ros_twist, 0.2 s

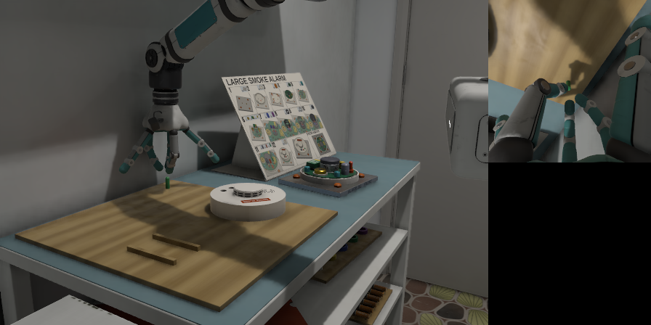R 761 -233 65, 3 0 -100, 81 -59 3, 19, tips 0 -18 146, 113 -37 129, 10 14 147, -10 14 146, -113 -36 129. Base. Camera 187 655 326, 38 -90 -23, -92 -39 0

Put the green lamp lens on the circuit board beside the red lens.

twist: {linear: {x: -0.001, y: 0.002, z: -0.003}, angular: {x: 0.00, y: 0.02, z: 0.00}}
gripper: {position: 0.020}
thumb: {thumb_x: 0.000, thumb_y: 0.000, thumb_z: 0.000}
index: {index_x: 0.000, index_y: 0.000, index_z: 0.000}
middle: {middle_x: 0.000, middle_y: 0.000, middle_z: 0.000}
ring: {ring_x: 0.000, ring_y: 0.000, ring_z: 0.000}
little: {little_x: 0.000, little_y: 0.000, little_z: 0.000}
cmd_vel: {linear: {x: 0.000, y: 0.000}, angular: {z: 0.00}}
